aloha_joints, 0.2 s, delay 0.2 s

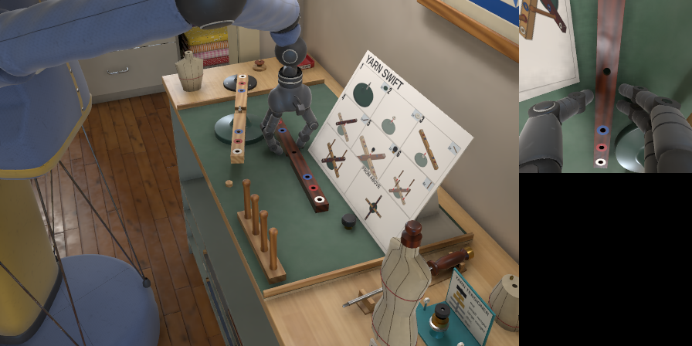R joints 110 12 -118 102 -63 15 -20, 720 58 32, -1 0 -100, -95 -32 1, 41, tips 0 -32 177, 15 32 179, -15 31 178. Torso joints 585. Camera 760 -1192 862, -8 80 -60, 100 8 -2
[1.928, 0.202, -2.063, 1.777, -1.099, 0.262, -0.351, 0.27, 0.000, -0.032, 0.177, 0.015, 0.032, 0.179, -0.015, 0.031, 0.178, 0.585]

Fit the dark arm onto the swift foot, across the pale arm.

[1.928, 0.201, -2.063, 1.776, -1.099, 0.262, -0.351, 0.10, 0.000, -0.022, 0.177, 0.015, 0.021, 0.178, -0.015, 0.022, 0.178, 0.585]
